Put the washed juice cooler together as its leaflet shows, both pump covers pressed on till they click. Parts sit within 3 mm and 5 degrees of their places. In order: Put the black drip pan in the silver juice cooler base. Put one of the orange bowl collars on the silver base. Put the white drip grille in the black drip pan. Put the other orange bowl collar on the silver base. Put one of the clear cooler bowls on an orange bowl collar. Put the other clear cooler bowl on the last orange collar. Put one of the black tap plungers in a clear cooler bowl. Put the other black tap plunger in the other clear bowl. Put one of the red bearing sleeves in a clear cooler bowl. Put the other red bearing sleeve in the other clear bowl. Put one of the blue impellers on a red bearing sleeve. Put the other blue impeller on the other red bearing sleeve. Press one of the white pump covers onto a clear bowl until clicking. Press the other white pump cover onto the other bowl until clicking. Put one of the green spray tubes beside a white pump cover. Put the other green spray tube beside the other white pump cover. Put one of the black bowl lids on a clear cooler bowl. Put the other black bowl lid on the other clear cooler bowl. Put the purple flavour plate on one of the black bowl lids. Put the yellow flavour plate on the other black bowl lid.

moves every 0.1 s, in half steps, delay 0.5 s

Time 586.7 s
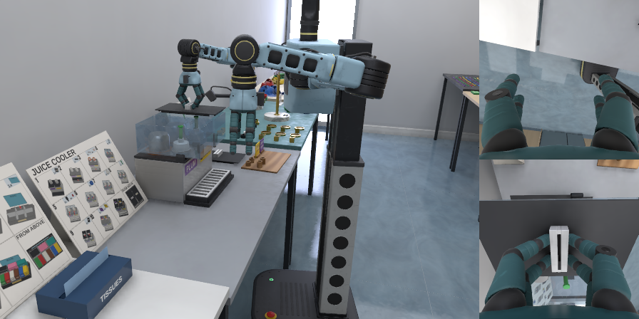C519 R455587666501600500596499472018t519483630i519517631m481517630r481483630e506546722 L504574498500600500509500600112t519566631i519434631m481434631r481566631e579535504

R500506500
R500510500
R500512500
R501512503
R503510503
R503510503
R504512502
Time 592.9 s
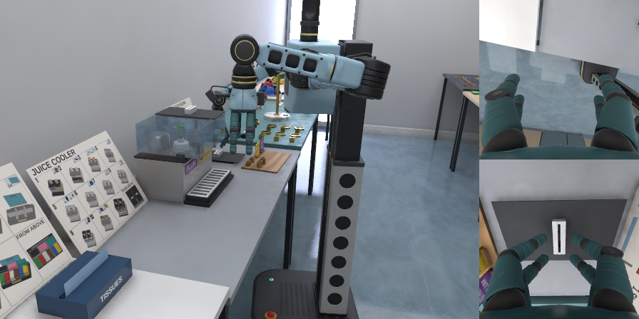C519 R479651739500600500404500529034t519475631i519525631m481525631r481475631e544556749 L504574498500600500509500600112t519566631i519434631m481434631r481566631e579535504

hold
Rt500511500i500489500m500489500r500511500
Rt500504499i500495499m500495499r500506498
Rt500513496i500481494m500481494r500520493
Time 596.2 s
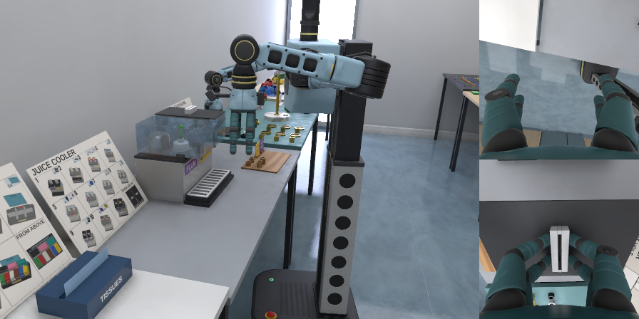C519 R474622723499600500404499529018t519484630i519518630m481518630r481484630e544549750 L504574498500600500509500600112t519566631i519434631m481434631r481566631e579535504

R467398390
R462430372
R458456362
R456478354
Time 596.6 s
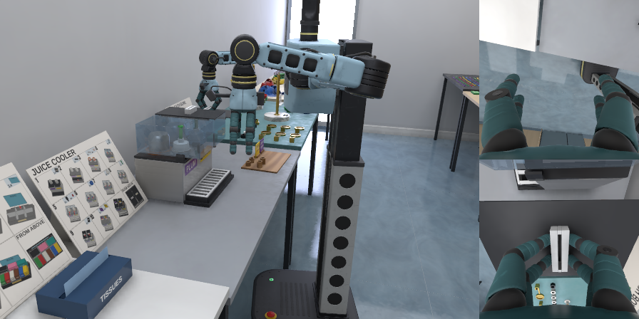C519 R470598710499600500404499529018t519484630i519518630m481518630r481484630e537546748 L504574498500600500509500600112t519566631i519434631m481434631r481566631e579535504

R456488352
R457494350
R457496350
R456502352
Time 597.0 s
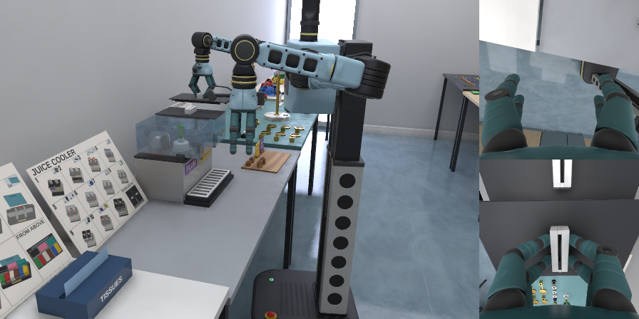C519 R464580692500600500404500529018t519484630i519518630m481518630r481484630e522541740 L504574498500600500509500600112t519566631i519434631m481434631r481566631e579535504

R456510354
R459524364
R464538382
R474546418
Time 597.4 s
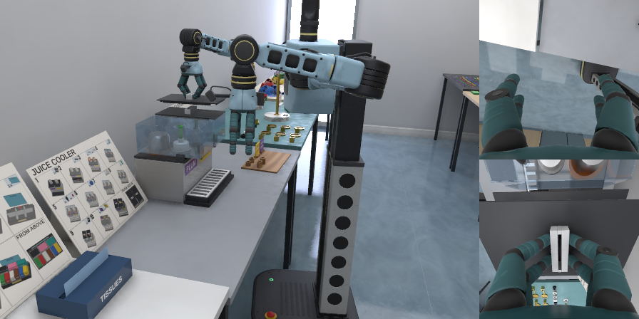C519 R456577666501600500404501529018t519484630i519518630m481518630r481484630e505539722 L504574498500600500509500600112t519566631i519434631m481434631r481566631e579535504

R485544451
R494530480
R500514496t500525487i500461475
hold
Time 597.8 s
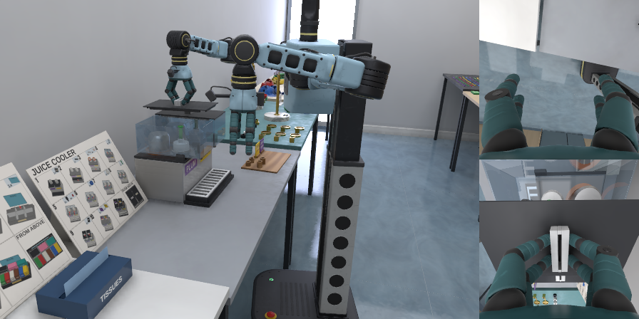C519 R448579640501600501404501529018t519484630i519518630m481518630r481484630e495538698 L504574498500600500509500600112t519566631i519434631m481434631r481566631e579535504

hold
hold
hold
hold
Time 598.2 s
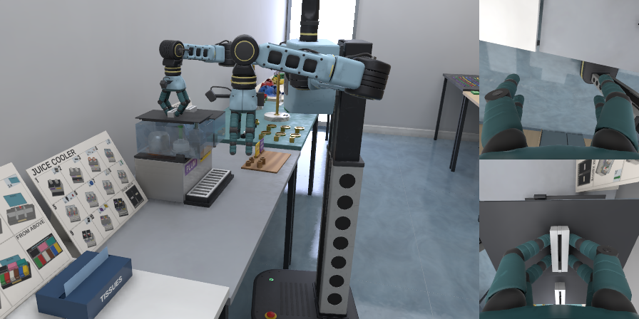C519 R444586629501600501404500529018t519484630i519518630m481518630r481484630e494540686 L504574498500600500509500600112t519566631i519434631m481434631r481566631e579535504

R502498505
hold
hold
hold
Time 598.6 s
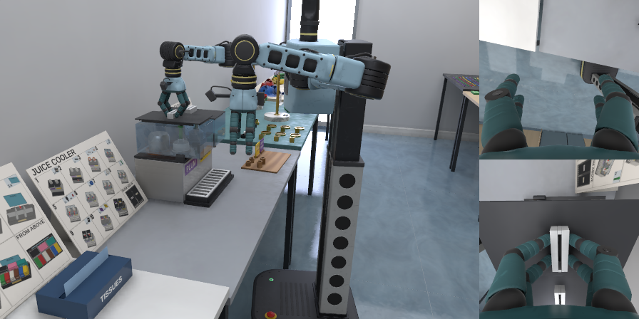C519 R444587629500600500404500529018t519484630i519518630m481518630r481484630e494540686 L504574498500600500509500600112t519566631i519434631m481434631r481566631e579535504

R504500502
R505502503
R506506505501498503500
R505510504
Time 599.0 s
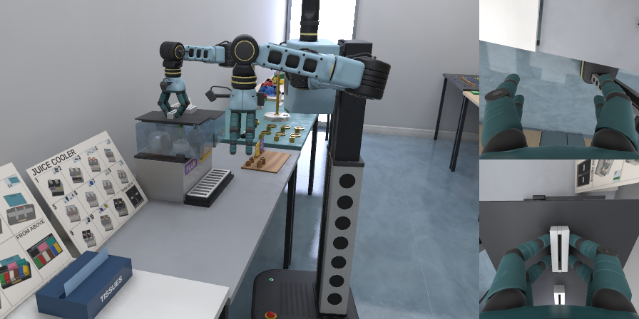C519 R444587629500600500404500529018t519484630i519518630m481518630r481484630e494540687 L504574498500600500509500600112t519566631i519434631m481434631r481566631e579535504

R505510504
R504510502
R502510501
R502510501
R504508502
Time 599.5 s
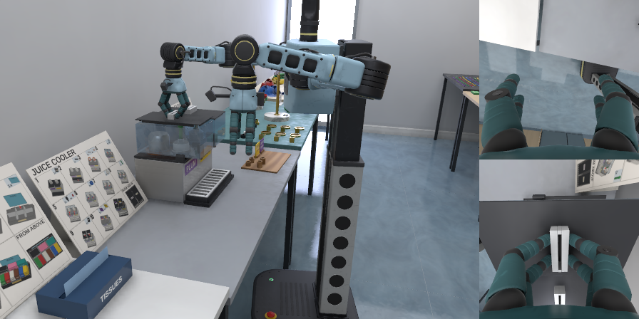C519 R444588629499600500404499528018t519484630i519518630m481518630r481484630e494541687 L504574498500600500509500600112t519566631i519434631m481434631r481566631e579535504

R503506503
hold
hold
Rt500519491i500469483m500468483r500530484
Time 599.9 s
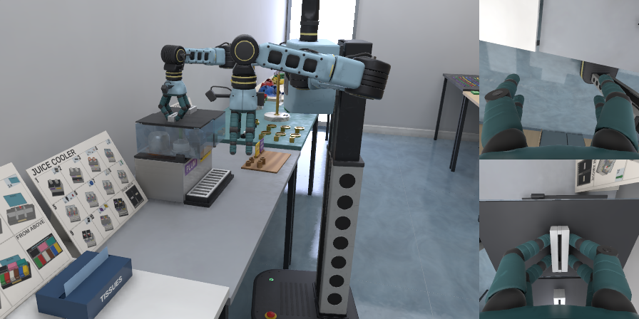C519 R444590629499600500404499528018t519484630i519518630m481518630r481484630e494542688 L504574498500600500509500600112t519566631i519434631m481434631r481566631e579535504

Rt500507498i500488496m500488496r500511496
Rt500499500i500501500m500501500r500499500
Rt500497500i500503500m500503500r500497500
Rt500497500i500503500m500504500r500497500
Ri500502500
Rt500498500m500501500r500498500
Ri500500499r500498500
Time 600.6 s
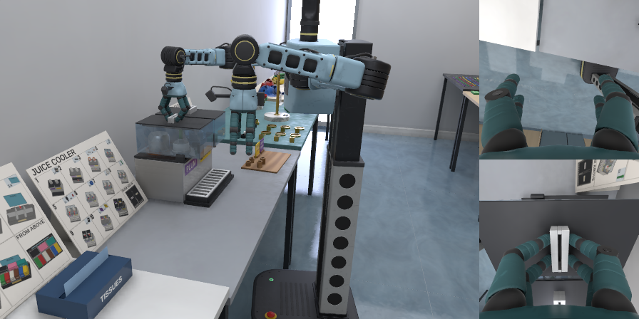C519 R444591629499600500404499528020t519483630i519519630m481519630r481483630e494542688 L504574498500600500509500600112t519566631i519434631m481434631r481566631e579535504

Ri500499500r500498500
R504500502
hold
Rt500499500
Rm500499499
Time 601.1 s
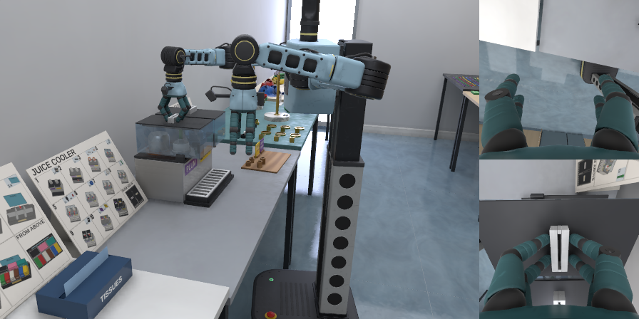C519 R444591629499600500404499528026t519480630i519522630m481523631r481480630e494542688 L504574498500600500509500600112t519566631i519434631m481434631r481566631e579535504

hold
R504498502m500499500r500498501
R504480502
R506462507500504500500t500501501i500497500m500498501r500502501
R521444530500520500500t500502501i500497501m500497501
R541440559500540500500t500503501i500496501m500497501r500504501
R564456596500566500500t500504500i500496500m500496500r500504500
R580476623500584500500t500506498i500491497m500491497r500509497
R590492639499594497500t500516494i500476489m500475489r500524489
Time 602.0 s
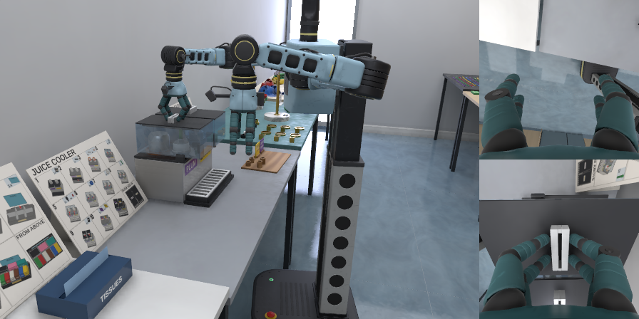C519 R444590629499600500404499528027t519479630i519521630m481522630r481478631e494542688 L504574498500600500509500600112t519566631i519434631m481434631r481566631e579535504

R595500641499598497500t500504499i500493498m500493498r500507498
R595508641500600496500t500507497i500488495m500489495r500512495
R594516639502600496500t500493503i500512505m500510504r500490504
R594526639500598496500
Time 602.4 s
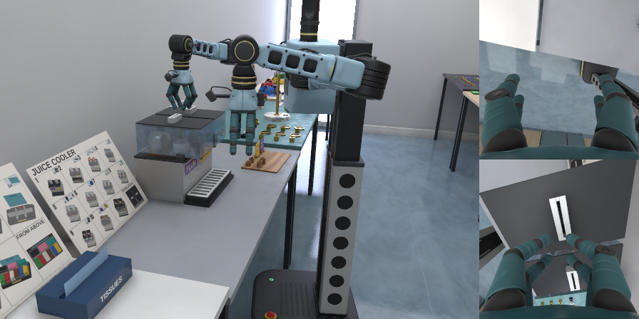C519 R451581640498600500415498552019t519483631i519517631m481518631r481483631e495539698 L504574498500600500509500600112t519566631i519434631m481434631r481566631e579535504

R593534636500596496500i500511504
R592546633499594497500
R591560631502592496500
R589572625502590496500
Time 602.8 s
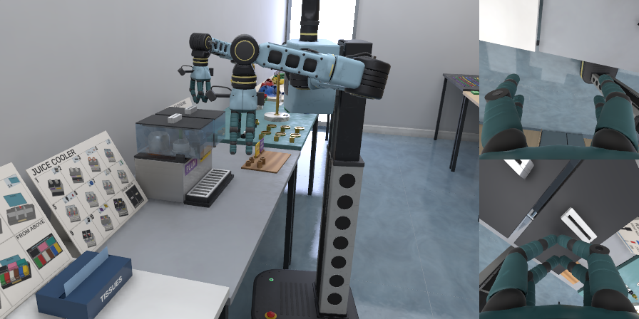C519 R467581664498600500458499591000t519491628i519504627m481507627r481494627e507542724 L504574498500600500509500600112t519566631i519434631m481434631r481566631e579535504

R587580622501588498500
R584584618501586498500
R582584618501584498500
R585584617501584498500
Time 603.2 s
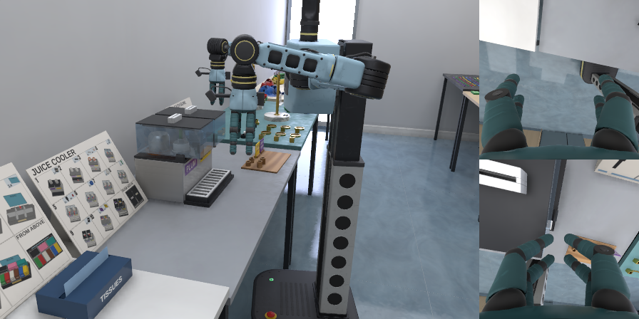C519 R483588687498600500514500599015t519484631i519515631m481516631r481484631e528544744 L504574498500600500509500600112t519566631i519434631m481434631r481566631e579535504

R586584615500584500500
R588584614500584500500e601456481
R589582612502582501500e585462478
R593582609502582501500e568472477
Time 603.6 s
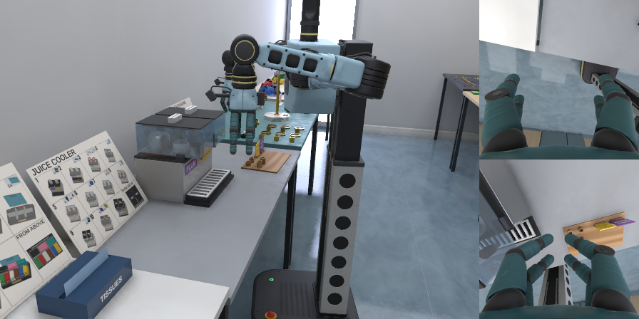C519 R497602708499600500562500578016t519484631i519516631m481516631r481484631e556542753 L504574498500600500509500600112t519566631i519434631m481434631r481566631e579535504

R593582607502582501500
R589580603500580500500
R582574598501574498500
R566558577503558499500
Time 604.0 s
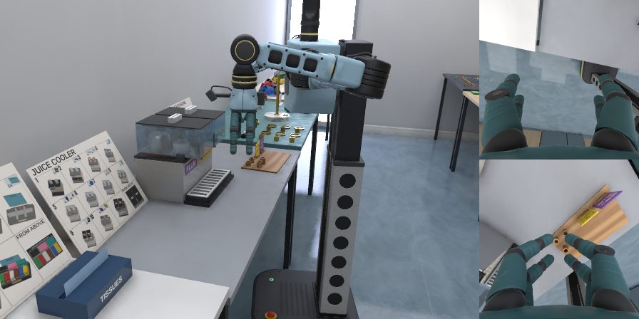C519 R512617728500600499593500538016t519484631i519516631m481516631r481484631e577534752 L504574498500600500509500600112t519566631i519434631m481434631r481566631e579535504

R547542555503542499500
R526522530502522501500
hold
R503502503
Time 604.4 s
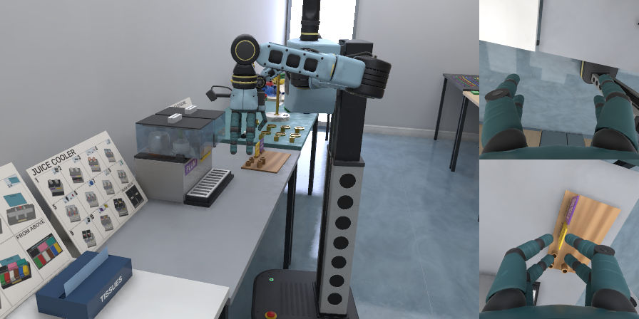C519 R528632746500600499599500489016t519484631i519516631m481516631r481484631e587530748 L505574498500600500509500600112t519566631i519434631m481434631r481566631e579535504

hold
hold
hold
hold
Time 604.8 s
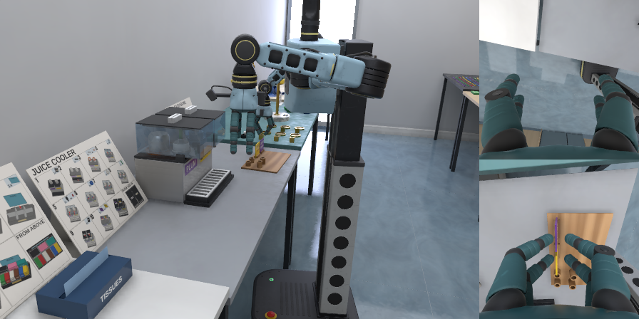C519 R535639756500600500594500466016t519484631i519516631m481516631r481484631e588529748 L505574498500600500509500600112t519566631i519434631m481434631r481566631e579535504

R499500497
R497500497
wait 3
R497512501500502500500
R494524504500504500500
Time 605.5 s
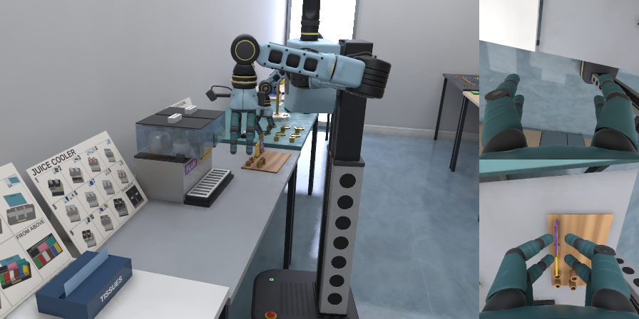C519 R535639756500600500594500466016t519484631i519516631m481516631r481484631e588529748 L505574498500600500509500600112t519566631i519434631m481434631r481566631e579535504

R491542505
R492552503
R497560501
R499560502
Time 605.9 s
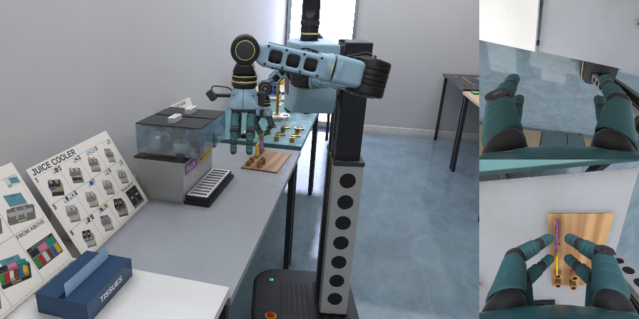C519 R535639756500600500594500466016t519484631i519516631m481516631r481484631e588529748 L505574498500600500509500600112t519566631i519434631m481434631r481566631e579535504

R500554500
R500542500
R503526499
hold
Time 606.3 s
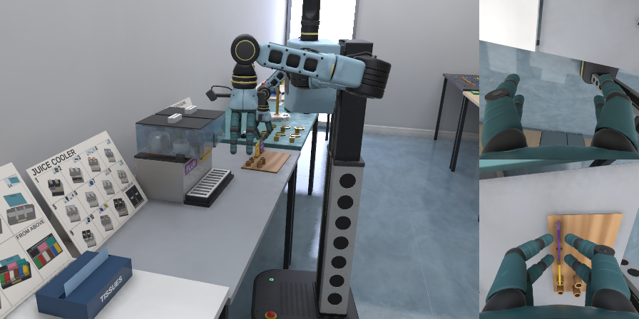C519 R534646756500600500593500464016t519484631i519516631m481516631r481484631e583532750 L505574498500600500509500600112t519566631i519434631m481434631r481566631e579535504

hold
R500500500t500504500i500495500m500496500r500504500
hold
Rt500504500i500495500m500496500r500504500
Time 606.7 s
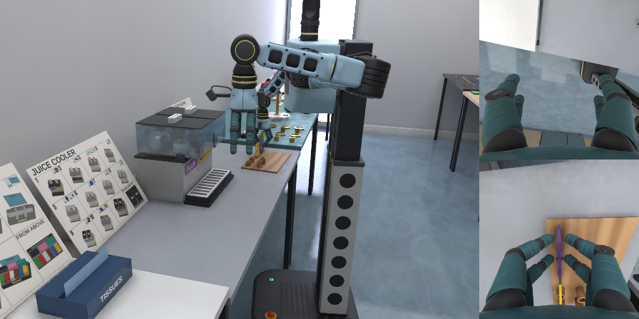C519 R534656756500600500593500464016t519484631i519516631m481516631r481484631e577537752 L504574498500600500509500600112t519566631i519434631m481434631r481566631e579535504

Rt500504500i500495500m500496500r500504500
Rt500504500i500495500m500496500r500504500
Rt500504500i500495500m500496500r500504500
Rt500501500i500499500m500496500r500504500
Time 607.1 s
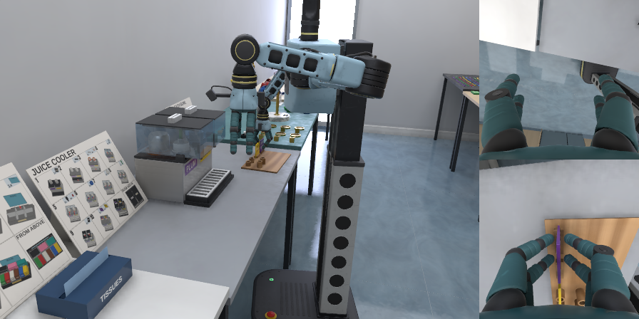C519 R534656756500600500593500464012t519486631i519514631m481514631r481485631e576538752 L505574498500600500509500600112t519566631i519434631m481434631r481566631e579535504

Rt500499500m500498500r500505500
Rt500505498i500492496m500494497r500506497
Rt500513494i500480490m500482491r500517491
Rt500520490i500471482m500472483r500526483
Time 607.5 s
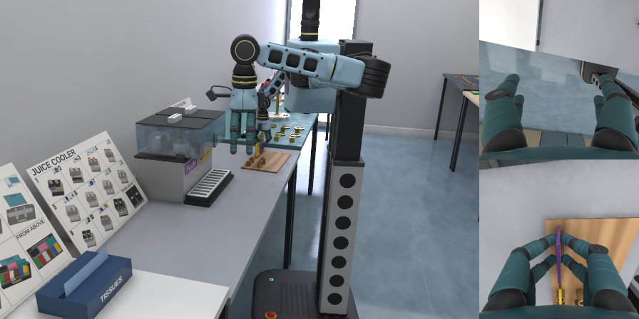C519 R534656756500600500593500464002t519491631i519509631m481510631r481490631e576538752 L505574498500600500509500600112t519566631i519434631m481434631r481566631e579535504

Rt500520488i500470480m500471481r500528481
Rt500519489
Rr500527482
hold
hold
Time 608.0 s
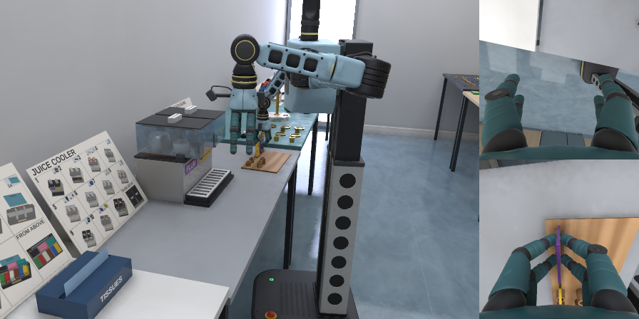C519 R534656756500600500593500464000t519492631i519507631m481508631r481493631e576538752 L505574498500600500509500600112t519566631i519434631m481434631r481566631e579535504

R500480500
R500458500e535484492
R500422500
R496394494
R480378471
R460376444497500501500
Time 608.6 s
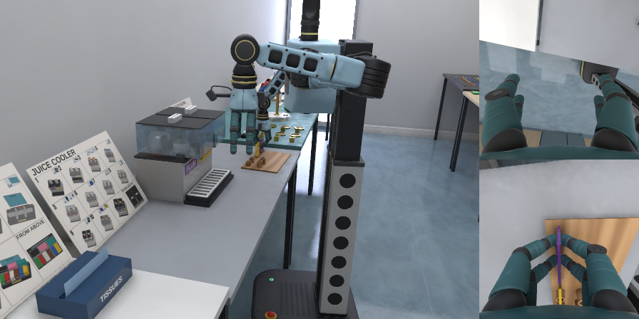C519 R534656756500600500593500464000t519493630i519507631m481507630r481493630e576538752 L505574498500600500509500600112t519566631i519434631m481434631r481566631e579535504

R439388419497498503500e523486489
R425402406498498504500e504506500
R417410398497498505500
R417414393497498505500
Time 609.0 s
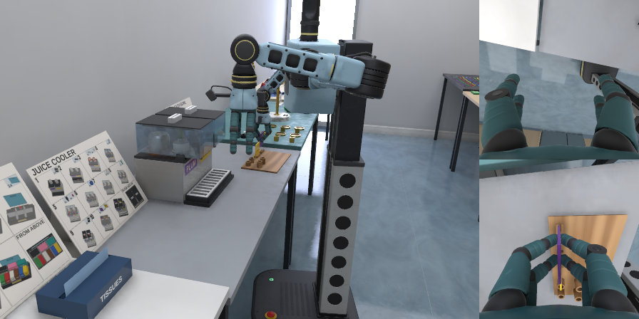C519 R533645756500600500593501464000t519493630i519507631m481507630r481493630e584533750 L504574498500600500509500600112t519566631i519434631m481434631r481566631e579535504

R418414391496498505500
R419416390496498505500
R420414388496498505500
R422414389497498505500
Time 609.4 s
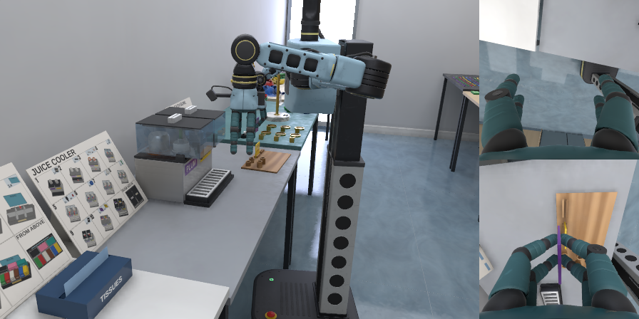C519 R524625744498600500594502465000t519493630i519507631m481507630r481493630e590529747 L505574498500600500509500600112t519566631i519434631m481434631r481566631e579535504

R423414387497496505500
R425414386497498507500
R425416386495498506500
R424418383495498506500e346516475
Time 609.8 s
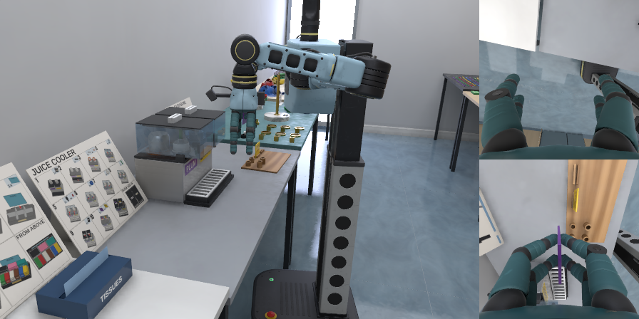C519 R510610726495600499594504466000t519493630i519507631m481507630r481493630e582533750 L505574498500600500509500600112t519566631i519434631m481434631r481566631e579535504

R421426380e340506459
R419438374497498505500
R417452371497498507500
R418464369497498507500
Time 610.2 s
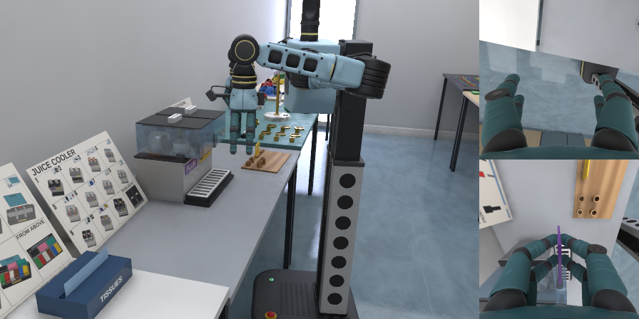C519 R496595707492600498594507467000t519493630i519507631m481507630r481493630e562539753 L504574498500600500509500600112t519566631i519434631m481434631r481566631e579535504

R416472368496496509500
R417476366496496509500
R417480366496498509500
R417482366496498509500
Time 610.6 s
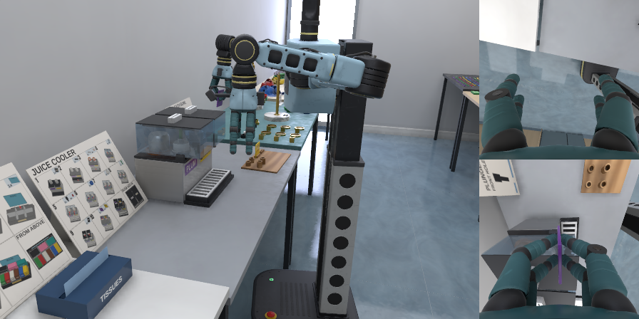C519 R482582686489599496594509468000t519493630i519507631m481507630r481493630e534542747 L504574498500600500509500600112t519566631i519434631m481434631r481566631e579535504

R416486368496498509500
R419490374496498509500
R434500394496498509500
R453510421
